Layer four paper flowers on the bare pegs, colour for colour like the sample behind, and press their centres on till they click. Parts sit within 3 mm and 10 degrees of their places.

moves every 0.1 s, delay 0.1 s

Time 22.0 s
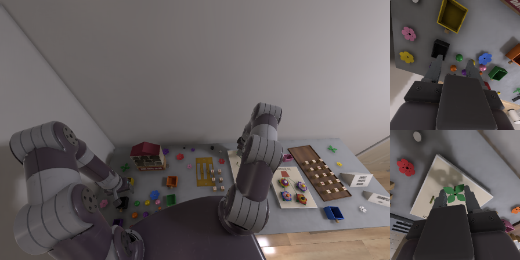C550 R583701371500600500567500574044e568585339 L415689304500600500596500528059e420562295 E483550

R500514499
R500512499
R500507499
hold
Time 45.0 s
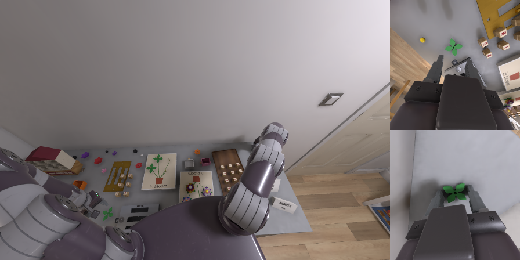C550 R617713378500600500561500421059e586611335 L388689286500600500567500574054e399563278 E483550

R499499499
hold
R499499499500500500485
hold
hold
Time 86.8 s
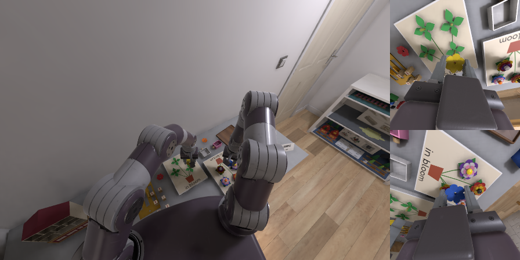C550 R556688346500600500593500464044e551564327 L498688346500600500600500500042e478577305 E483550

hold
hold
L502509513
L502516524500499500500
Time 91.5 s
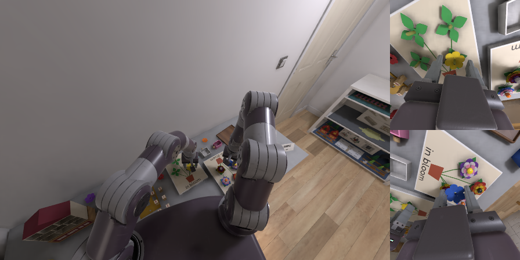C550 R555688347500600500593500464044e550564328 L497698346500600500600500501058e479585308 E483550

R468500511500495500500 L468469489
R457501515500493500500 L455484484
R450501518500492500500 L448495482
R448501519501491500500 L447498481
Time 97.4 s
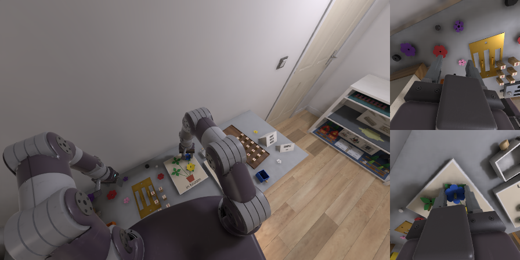C550 R493704367500600500600500500044e508587336 L398688315500600500600500501058e415567291 E483550

hold
hold
hold
R501493499 L499499500500498500500
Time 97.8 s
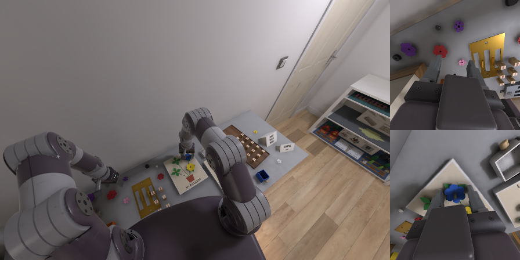C550 R493704367500600500600500500058e508587336 L398688315500600500600500501063e415567291 E483550

R501482499 L495499500500494500500
R506472498 L492499499500489500500
R514465496 L489500499500484500500
R526470492 L487500499501482500500
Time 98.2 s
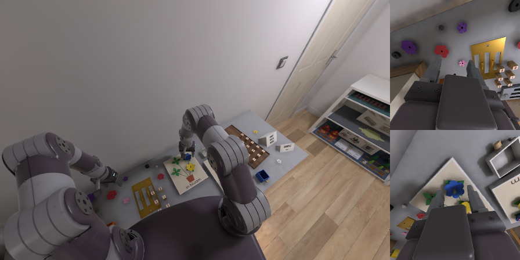C550 R495696366500600500600500500058e511577333 L395688315500600500599500513063e413568290 E483550

R538483488 L486499499501481500500
R546493486 L486499498500481500500
R548496486 L486500499500482500500
R546497486 L486500499500482500500
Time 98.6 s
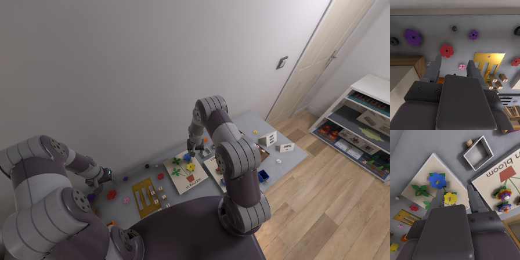C550 R511689362499600500600501500058e522569331 L389688315500600500591500540063e409569290 E483550

R543497486 L486500498500481501500
R537497488 L487500497500481501500
R529498491 L486499497500481500500
R519499494 L486500497500482500500
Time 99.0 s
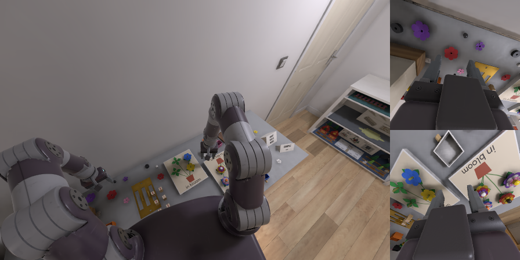C550 R528688356500600500600500500058e533566331 L382689315500600500576500565063e406571288 E483550

L486500497500482500500
L486500497500481501500
L486500496500481501500
L486499495501482500500
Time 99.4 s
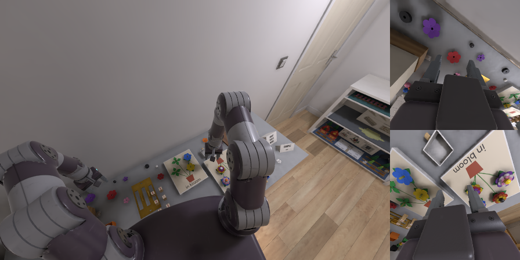C550 R531688355500600500600500501058e534565330 L376689314500600500554500584063e403573287 E483550

L487500494501482500500
L487500494500481500500
L487500494500481500500
L487500494500482501500
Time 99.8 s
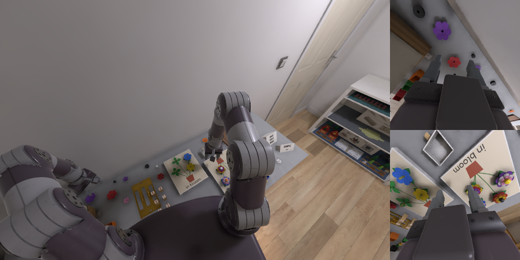C550 R531688355500600500600500501058e534565331 L370689312501600500529500596063e399575285 E483550

L488500494500482501500
L488500493500482500500
L488500492500481500500
L488502493500481500500
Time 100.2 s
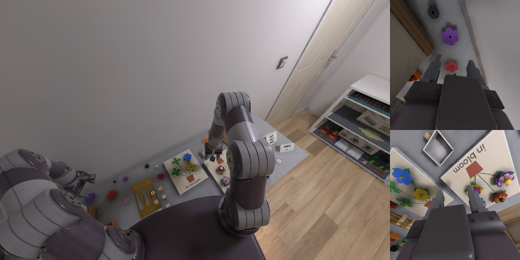C550 R531688355500600500600500501058e534565330 L364690309500600500501500600063e396576283 E483550

L488503493500482501500
L488509492500485501500
L488518492500489500500
L490523493500494500500
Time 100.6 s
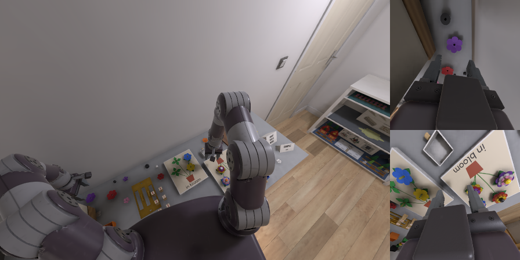C550 R531688355500600500600500500058e534566331 L358694307500600500476500597063e392582282 E483550

L494524496
L498518498
hold
L501500499
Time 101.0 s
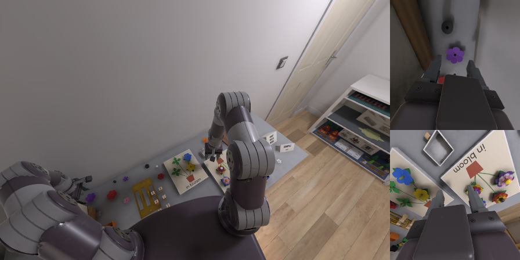C550 R531688355500600500600500500058e534565330 L356703305500600500472501596063e390588282 E483550

hold
hold
L502510501
L503520502
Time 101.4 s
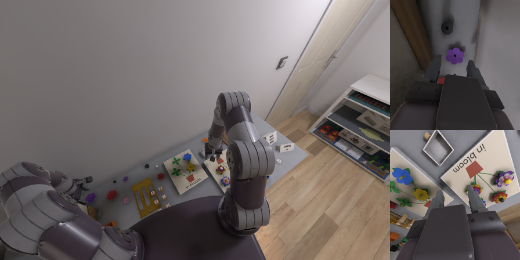C550 R531688355500600500600500500058e534566331 L356703305500600500473500596063e389590283 E483550

L502521501
L501515500
L501510499
L501505499
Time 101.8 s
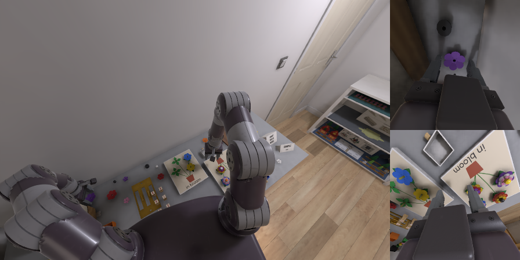C550 R531688355500600500600500500058e534565330 L357712306500600500473500596063e389596284 E483550

L501502499
hold
hold
hold
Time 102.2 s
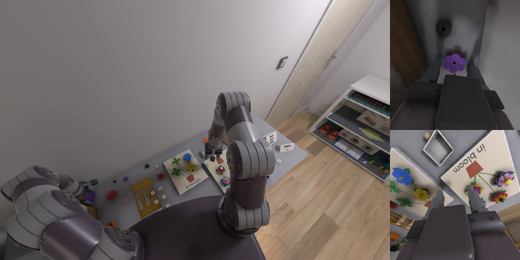C550 R531688355500600500600500500058e534565330 L356713306500600500473500596063e388597284 E483550

L501499499501499500482
hold
L501498499500500500500
hold
L501499500
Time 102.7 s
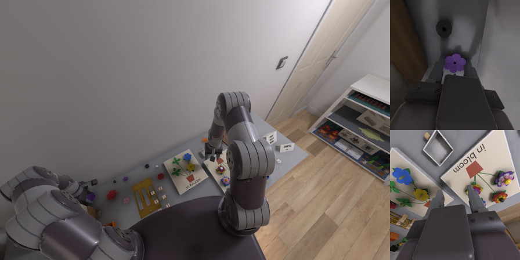C550 R531688355500600500600500500058e534565331 L356713306500600500472500596047e388597284 E483550

hold
hold
L501486499
L502472500
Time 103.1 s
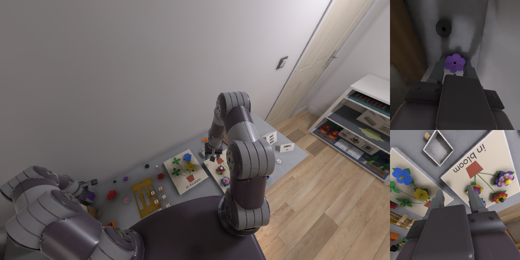C550 R531688355500600500600500500058e534566331 L357713306500600500472500596045e389595283 E483550

L506459501
L513454503
L527460508
L540472513500501500500
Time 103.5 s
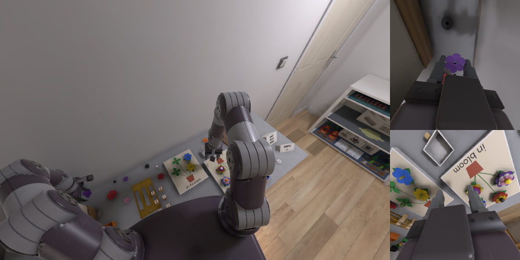C550 R531688355500600500600500500058e534566331 L360695307499600501472499596045e395579283 E483550

L544485515500506500500
L543495515499511499500
R501499499 L541499513499515499500
L539500513500518499500
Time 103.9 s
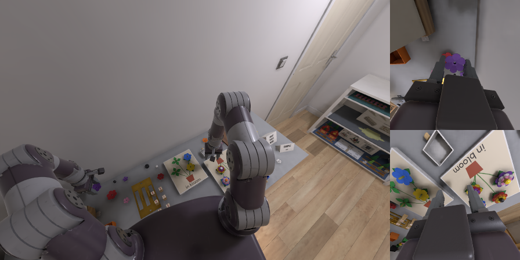C550 R531688355500600500600500500058e534565330 L378690313499600500483500599045e405572288 E483550

L539500512500519499500
L539500512500519499500
L539500512500519499500
L538499513501519500500
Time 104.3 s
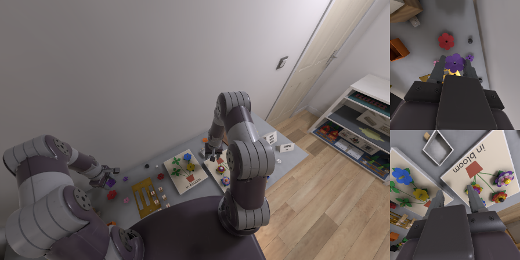C550 R531688355500600500600500500058e534565330 L394690318500600500511501599045e414570293 E483550

L538499513501519500500
L538500512500519499500
L538500512500519499500
L538500513500519499500
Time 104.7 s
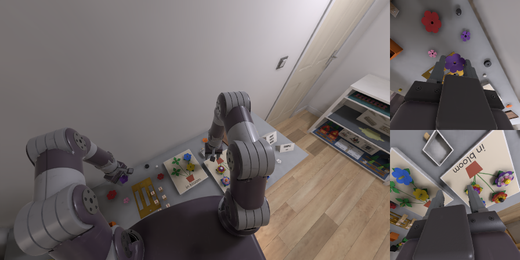C550 R531688355500600500600500500058e534565330 L410690323499600500539500592045e424569298 E483550

L538500513500519499500
L538499513500518500500
L538499513501518500500
L538499512501519499500
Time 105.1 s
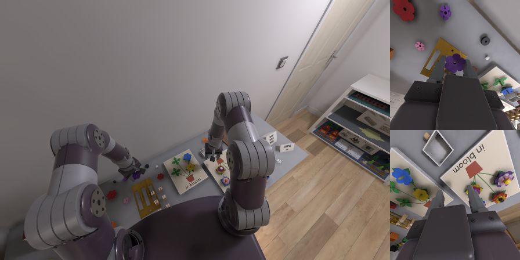C550 R531688355500600500600500500058e534565330 L427690329499600500562501578045e436569302 E483550

L537500512500519499500
L537500513500519499500
L537500513500519499500
L538500512500519499500
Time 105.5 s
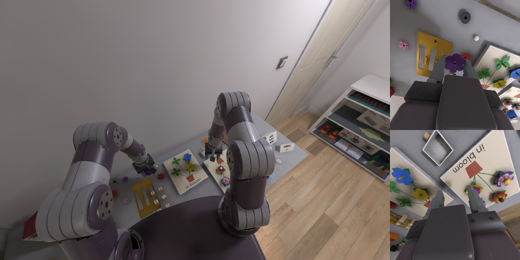C550 R531688355500600500600500500058e533565330 L443690334499600500582501557045e446570305 E483550

L538499512500519500500
L538499512501519500500
L538500512501519499500
L536500512500519499500
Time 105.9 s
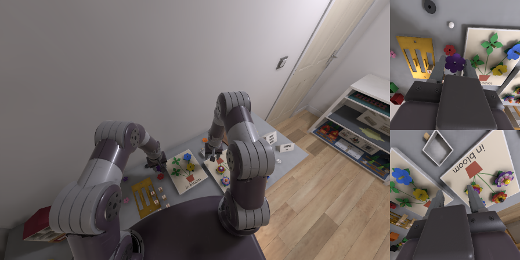C550 R531688355500600500600500500058e533565330 L459690340499600500595501532045e457572306 E483550

L534499512500518499500
L531500510500516499500
L523504507500513500500
L514507504500509500500
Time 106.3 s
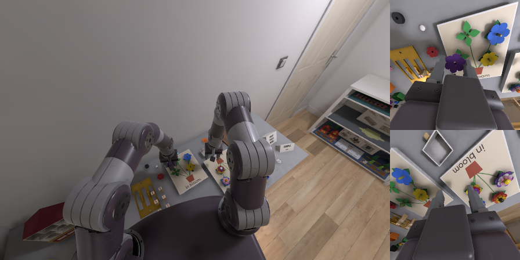C550 R531688355500600500600500500058e533565330 L473691344499600500600501507045e465575308 E483550

L506505502501505499500
hold
hold
hold
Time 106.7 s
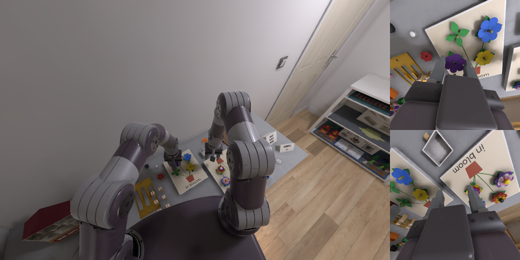C550 R531688355500600500600500500058e533565330 L476693345500600500600500500045e466576308 E483550

hold
L500499499
hold
L499499498
hold
L499499499
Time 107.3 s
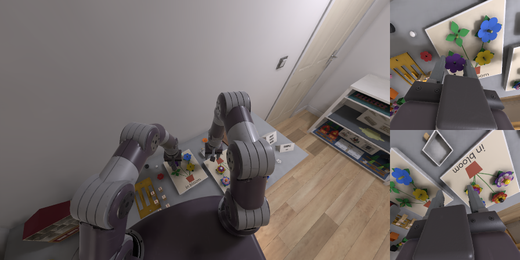C550 R531688355500600500600500500058e533565330 L476693345500600500600500500045e466576308 E483550

hold
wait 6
L499504491
L500510483
L500511483
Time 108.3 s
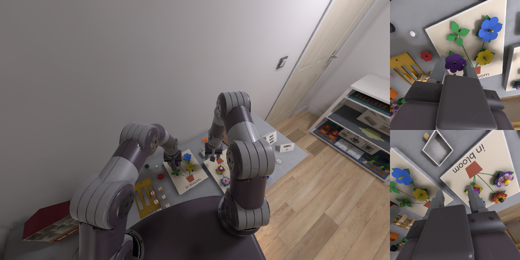C550 R531688355500600500600500500058e533565330 L475694343500600500600500500045e466577308 E483550

L500510489
L499508494
L499505498
L499502499
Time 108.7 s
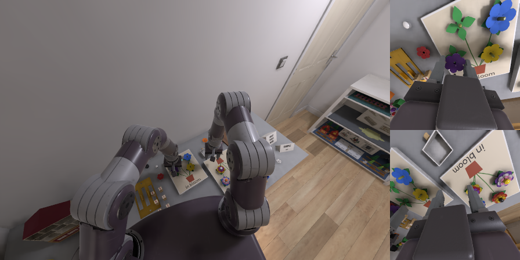C550 R531688355500600500600500500058e533565330 L475698339500600500600500500045e466579308 E483550

hold
hold
L500500499
L500502499
L500503499
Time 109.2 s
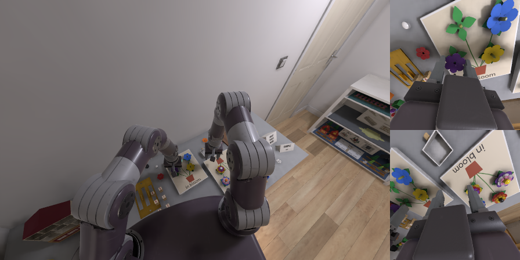C550 R531688355500600500600500500058e533565330 L475699339500600500600500500045e467580308 E483550

L500503499
L499503499
L499505499
L500508499
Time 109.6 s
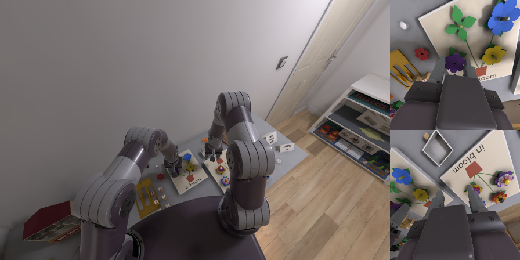C550 R531688355500600500600500500058e533565330 L475701339500600500600500500045e467581309 E483550

L500510498
L499508499
L499506499
hold
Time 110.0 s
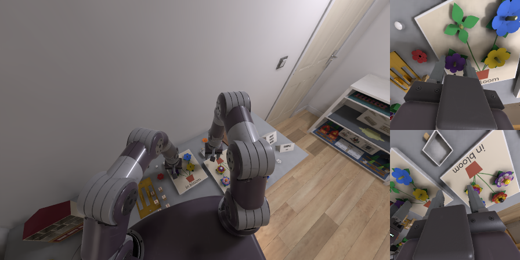C550 R531688355500600500600500500058e533565330 L475705339500600500600500500045e467585310 E483550

L500500499
hold
hold
L499499499500500500518
